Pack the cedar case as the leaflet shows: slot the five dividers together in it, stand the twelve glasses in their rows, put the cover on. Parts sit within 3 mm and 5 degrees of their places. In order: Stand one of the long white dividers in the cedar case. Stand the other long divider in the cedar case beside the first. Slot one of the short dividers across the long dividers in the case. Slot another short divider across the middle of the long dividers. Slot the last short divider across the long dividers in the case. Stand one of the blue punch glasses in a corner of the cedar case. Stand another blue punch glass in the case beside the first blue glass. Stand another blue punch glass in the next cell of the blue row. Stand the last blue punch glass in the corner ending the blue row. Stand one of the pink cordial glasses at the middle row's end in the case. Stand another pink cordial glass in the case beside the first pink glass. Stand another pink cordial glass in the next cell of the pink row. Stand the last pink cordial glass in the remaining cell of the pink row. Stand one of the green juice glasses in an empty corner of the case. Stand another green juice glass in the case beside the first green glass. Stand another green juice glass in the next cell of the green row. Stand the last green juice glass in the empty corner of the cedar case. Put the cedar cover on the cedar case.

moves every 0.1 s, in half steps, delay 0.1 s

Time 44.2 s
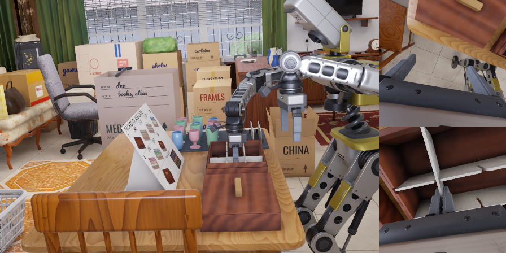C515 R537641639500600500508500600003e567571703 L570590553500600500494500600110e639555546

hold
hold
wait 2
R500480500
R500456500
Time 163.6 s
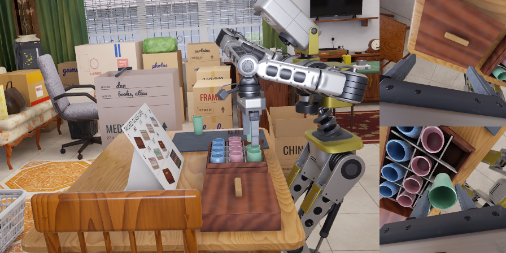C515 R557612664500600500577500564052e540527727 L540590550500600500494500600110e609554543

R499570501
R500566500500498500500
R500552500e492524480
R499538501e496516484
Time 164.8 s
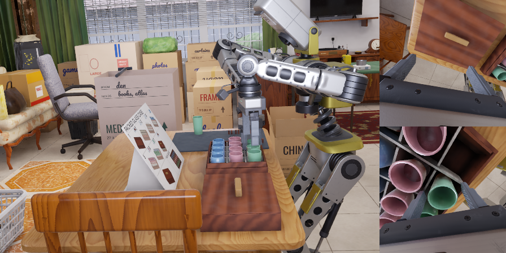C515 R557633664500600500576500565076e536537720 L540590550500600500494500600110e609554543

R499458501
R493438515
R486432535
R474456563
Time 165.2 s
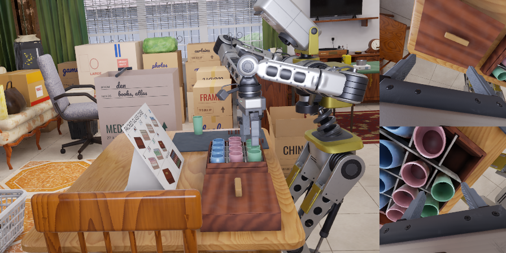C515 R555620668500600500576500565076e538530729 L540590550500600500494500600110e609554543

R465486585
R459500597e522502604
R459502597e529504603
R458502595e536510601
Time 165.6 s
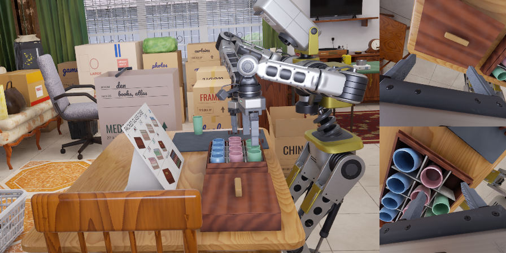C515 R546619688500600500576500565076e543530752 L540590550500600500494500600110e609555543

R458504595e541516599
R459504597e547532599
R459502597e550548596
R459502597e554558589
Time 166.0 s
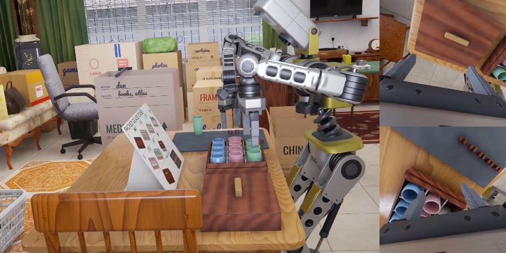C515 R537619709500600500576500565076e553537774 L540590550500600500494500600110e609555543

R457502597
R457504597e558542561
R457502597e555540549
R459502597
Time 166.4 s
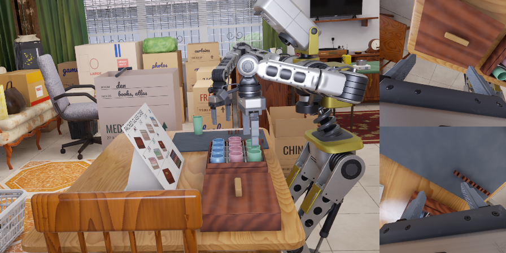C515 R528620730500600500576500565076e566548789 L540590550500600500494500600110e609555543

R459502597
R457502597
R457502597
R458502595
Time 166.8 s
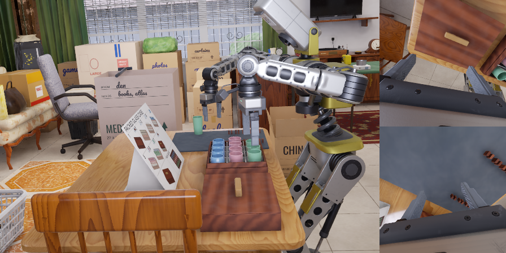C515 R518620752500600500576500565076e575553795 L540590550500600500494500600110e609555543

R458502595
R458502595
R458502595e496498498
R460502591e490494496
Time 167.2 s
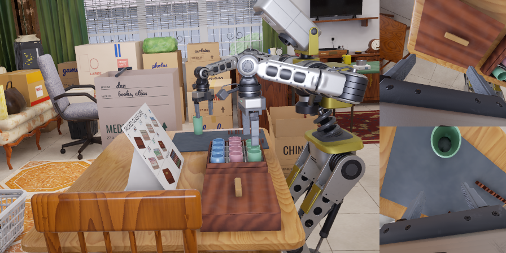C515 R509621773501600500576500565076e577554795 L540590550500600500494500600110e609555543

R464502584e482496492
R472502563
R481500541
R491500520
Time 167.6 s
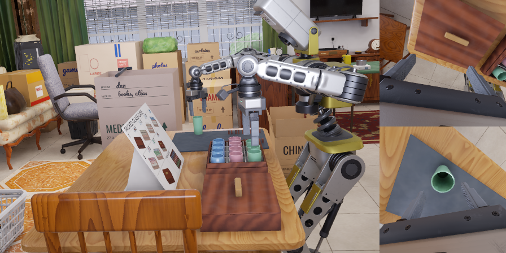C515 R503621787501600500576500565076e574554794 L540590550500600500494500600110e609555543

hold
R497500500
hold
R500500500
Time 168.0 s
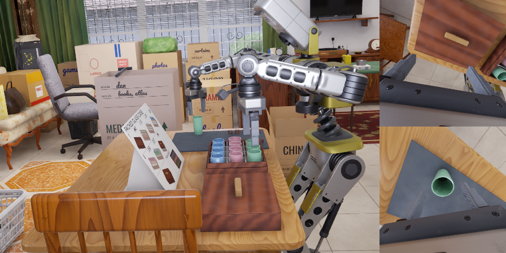C515 R502621788500600500576500565076e573554794 L540590550500600500494500600110e609554543

R500502500
R500512500
R500524500
R501538501
R500544500
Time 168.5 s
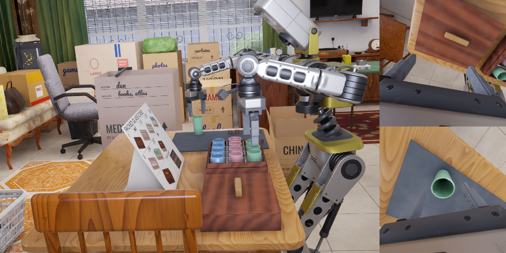C515 R502625788500600500576500565076e572555794 L540590550500600500494500600110e609554543

R500538500499502501500
R500526500
R501512501500500500500
hold
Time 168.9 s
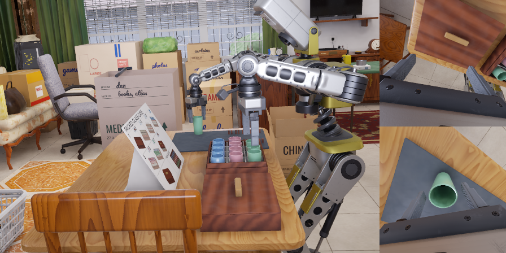C515 R503632788500600500577500564076e572557793 L540590550500600500494500600110e609554543

hold
R500500500500500500468
hold
hold
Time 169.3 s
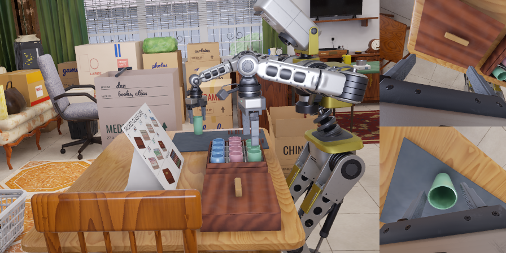C515 R503632788500600500577500564052e572557793 L540590550500600500494500600110e609554543

hold
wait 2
R499480501
R499458501
R500432500
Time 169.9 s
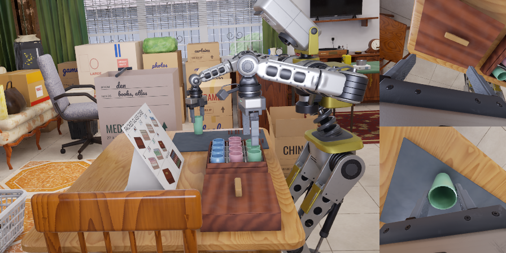C515 R502629788500600500577500564052e572556794 L540590550500600500494500600110e609554543

R502414496
R508408482
R516414468
R531444443
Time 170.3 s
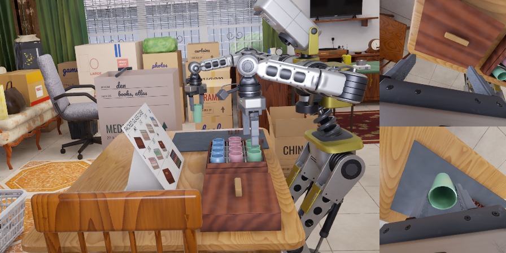C515 R504611786500600500577500564052e576552795 L540590550500600500494500600110e609554543

R542476419
R546494409
R546498406
R546500406
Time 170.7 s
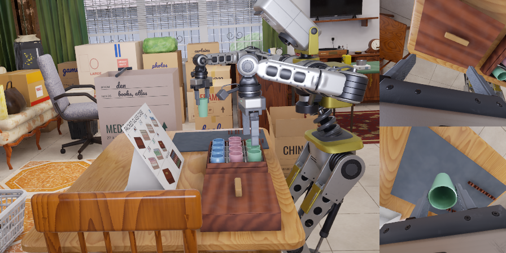C515 R513606768500600500577500564052e579553797 L540590550500600500494500600110e609554543

R548502408
R549502406
R548500405e478482488
R548500405e471478484
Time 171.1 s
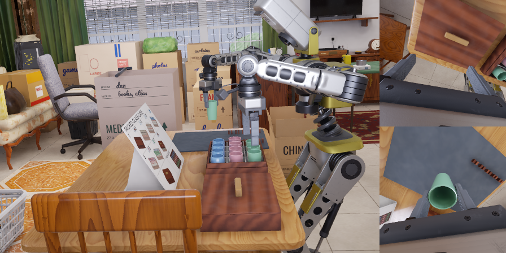C515 R523606748500600500577500564052e577551795 L540590550500600500494500600110e609554543

R548500408e467476479
R548502408e460476475
R546500406e450470465
R548500405e444468459
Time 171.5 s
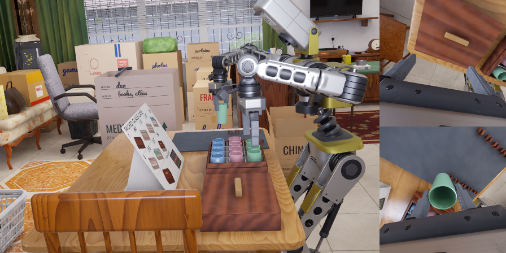C515 R534606728500600500577500564052e568545789 L540590550500600500494500600110e609555543

R546500406e439466445
R546500406e438464438
R546500406e437466425
R549500406e438466415
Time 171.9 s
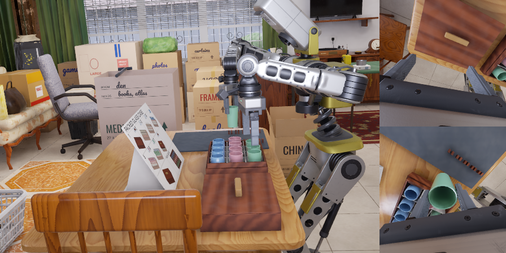C515 R544606708500600500577500564052e554538775 L540590550500600500494500600110e609555543

R549500406e443468408
R545500411e450474404
R540500418e461478407
R530502438
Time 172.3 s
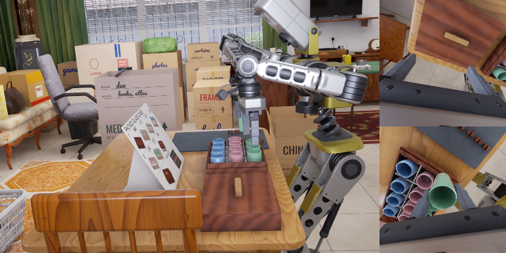C515 R555606688500600500577500564052e543531754 L540590550500600500494500600110e609555543

R518506461
R508506482
hold
hold
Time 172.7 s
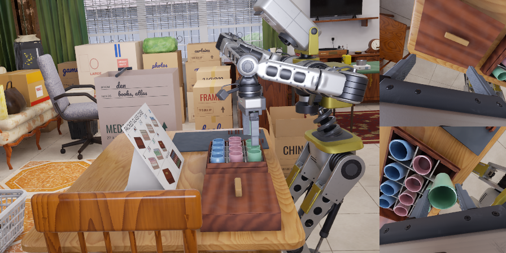C515 R558607681500600500577500564052e541531748 L540590550500600500494500600110e609555543

R500514500
R500532500
R500550500
R500562500
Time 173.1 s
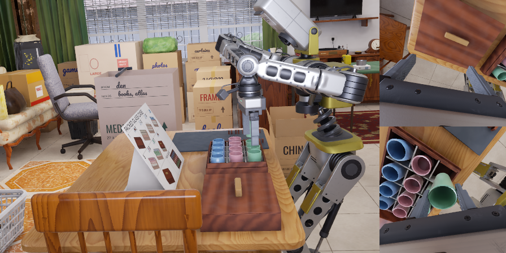C515 R558612681500600500577500564052e539534746 L540590550500600500494500600110e609555543

R500568500
R500566500e484532480
R500554500501500499500e488526478
R500540500
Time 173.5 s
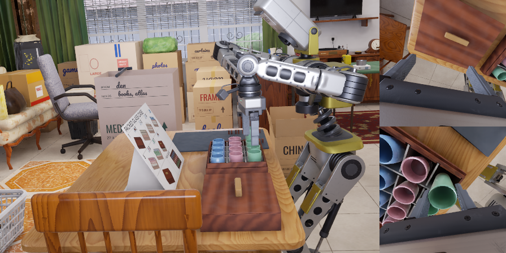C515 R558627681500600500577500564052e536542742 L540590550500600500494500600110e609554543

R500528500
R500520500499500501523
hold
R500502500
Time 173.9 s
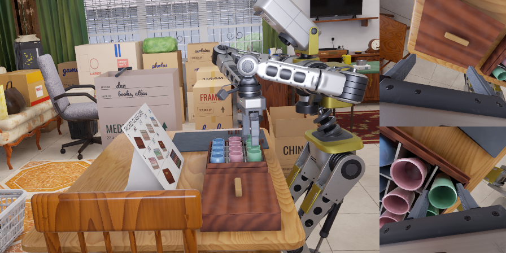C515 R558632681500600500577500564075e535545741 L540590550500600500494500600110e609555543

hold
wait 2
R500478500 L499504501500494500500
R500454503500498500500 L497508503500486500500
R498432513499492499500 L496514507500478500500
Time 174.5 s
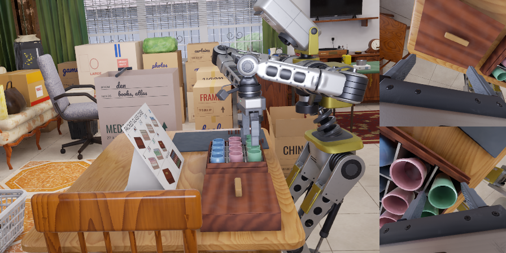C515 R558629681500600500576500564075e536542742 L540591550500600500490500600110e609555543

R496420528497484500500 L494518508500472500500
R495428547493476501500 L493518510500468500500
R493446559490468501500e554482606 L491518511500466500460
R491456566491464503500e561498608 L491520511500464500460
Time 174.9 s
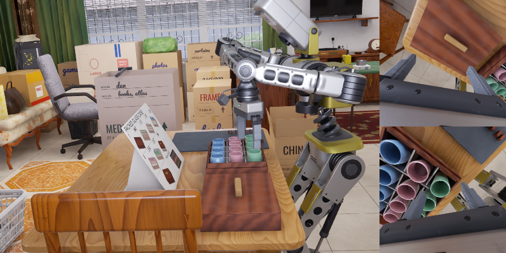C515 R557613688500600496566503575075e545535761 L538595552500600500468500595105e608555543

R493456568491464503534e571512606 L493522510500464500461
R491456566491464503500 L493522510500466500500
R490456565491462505500 L493520510500466500500
R491456566491462505500 L491520508500466500500
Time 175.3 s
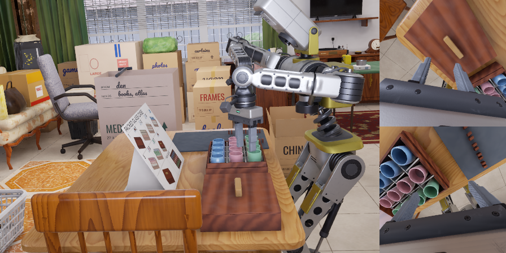C515 R555604703500599488543511590109e562540783 L537599554500600500444500583050e607555543

R493456568491464505500 L491520508501466501500
R491456566491466508500 L493520510501466501500
R491456566491464508500 L491520511500464500500
R490454568493464507500 L493520510500464500500
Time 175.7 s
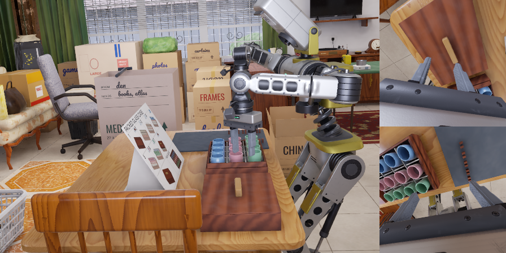C515 R553594718498598480516520597109e582550797 L535604556500600500424500565050e605555543

R490456568494464508500 L491520508500466500500
R491456563493466510500 L493522510500466500500
R493460559493470510500 L493522510500466500500
R492470546496476507500 L493520510500466500500
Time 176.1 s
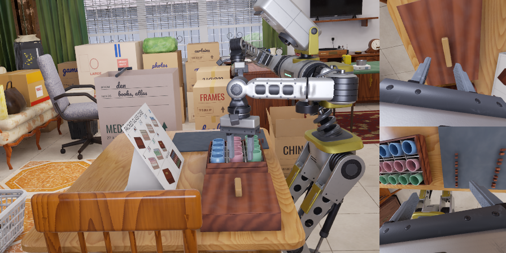C515 R552584732498596473489526596109e594558801 L533609558500600500409500542050e603556544

R494480531498484504500 L491520508500466500500
R497490514499492501500 L491520508500468500500
R500496506 L493518507500470500500
L496514507499476501500
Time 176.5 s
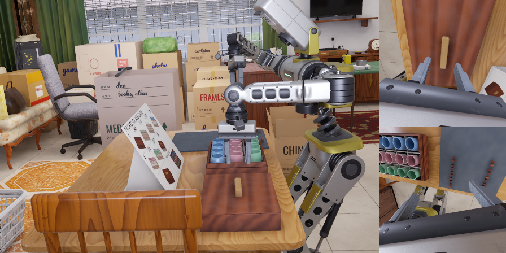C515 R551580738498596470478528593109e596560801 L531613560500600500402500518050e601556544

L496508504499484501500
L497504503
hold
hold
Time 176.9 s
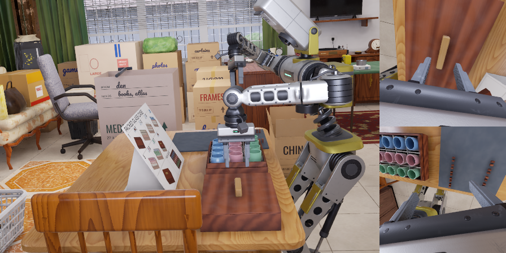C515 R551580738498596471478528593109e596560801 L530615561500600500400500508050e601556544

hold
L501514501
L501532501
L501548499
L500554500
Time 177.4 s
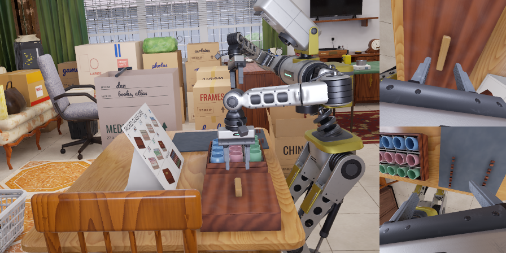C515 R551580738498596471478528593109e596560801 L531619561500600500400500508050e600557544

L500558500
L500556500e491504503
L500546500
L500532500
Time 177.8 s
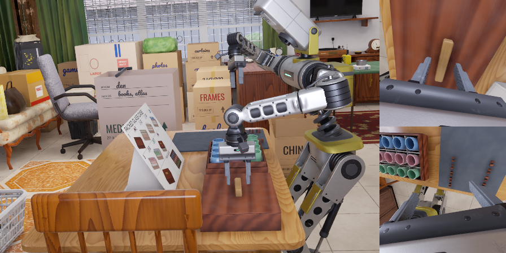C515 R551580738498596471478528593109e596560801 L531632561500600500400500509050e598559544

L500518500
L500506500501500499500
hold
L500498500500500500460
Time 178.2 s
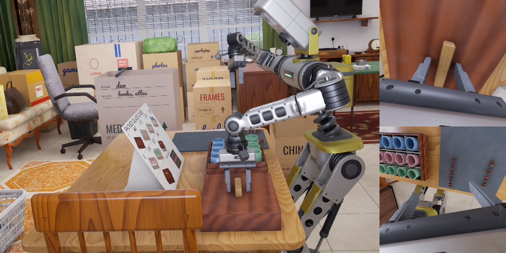C515 R551580738498596471478528593109e596560801 L531635561500600500400500508050e597559545

L500498500500500500460
L500498500500500500460
L500500500500500500481
hold
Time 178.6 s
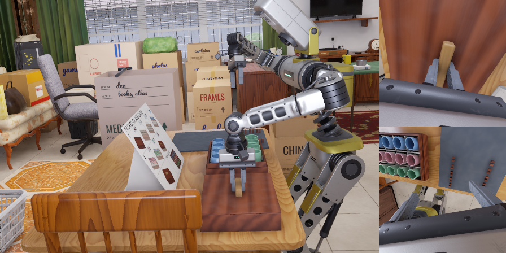C515 R551580738498596471478528593109e596560801 L531635561500600500400500508020e598559545

hold
L500480500
L500458500
R500500500 L499428501
L501406501
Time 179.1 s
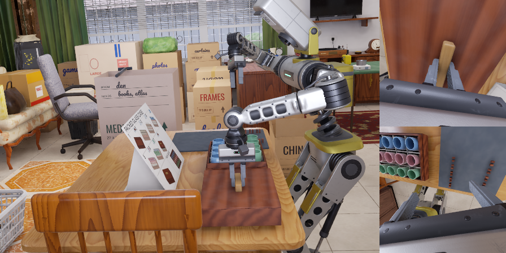C515 R551580738498596471478528593109e596560801 L531627561501600500400501508020e599558544

L501396504
L501400513
L502420542501500501500
L507446574e484476507
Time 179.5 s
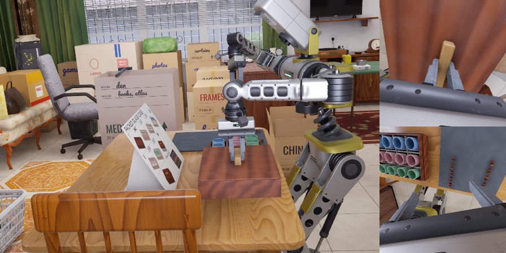C515 R551580738498596471478528594109e596560801 L531606566500600501400500508020e600555544

L509472594
L509490602501502501500
L510500606
L512500605503500503500
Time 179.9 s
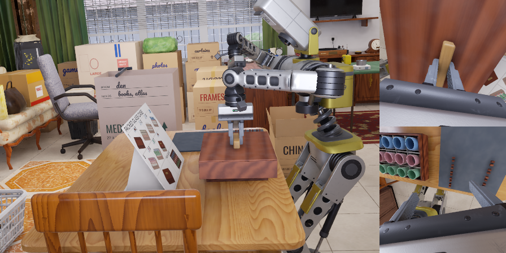C515 R551580738498596471478528594109e596560801 L533603587499600501400499509020e593550547

L512500605e454476522
L512500605
L510498606503502500500
L510500606
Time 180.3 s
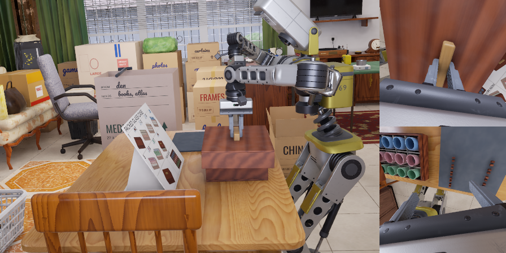C515 R550580738498596471478528594109e596560801 L536603611498600502400498509020e581545553

L510500606503500503500
L510498606e434474558
L510498606e433470569
L510500604503502500500e437478573
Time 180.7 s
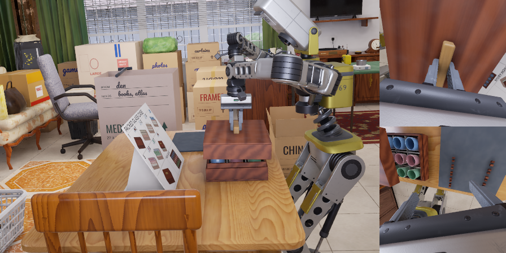C515 R551580738498596471478528594109e596559801 L538603634497600502400497508020e566540566

L509498599504502502500e444484575
L509500591
L505506567501500501500
L503512538501500501500
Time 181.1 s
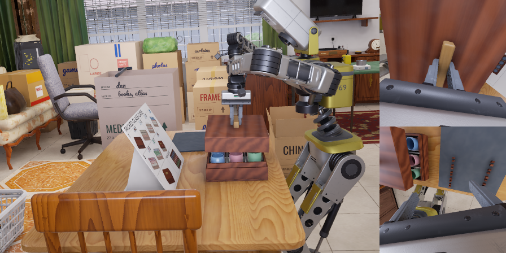C515 R551580738498596471478528593109e596559801 L540604653496600504400496509020e555538581

L501508516
hold
hold
L500514500
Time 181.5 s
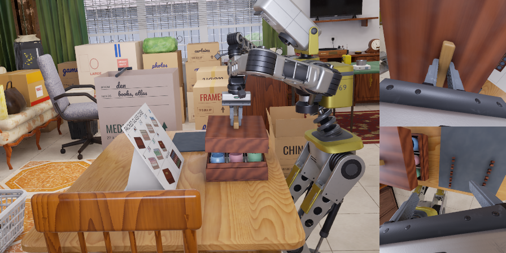C515 R551580738498596471478528593109e596559801 L540606655496600504400495509020e554538583

L500530500499500499500
L500538500
L499534501
L499526501
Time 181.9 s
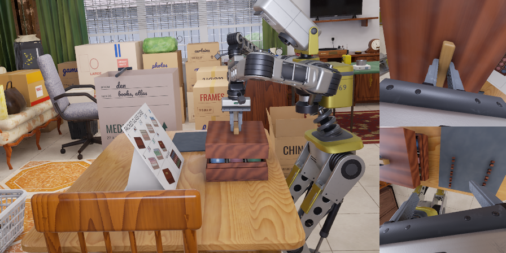C515 R551580738498596471478528593109e596560801 L540614655496600504400496509020e552542584

L499514501
L498508504
L497508506
L496510504
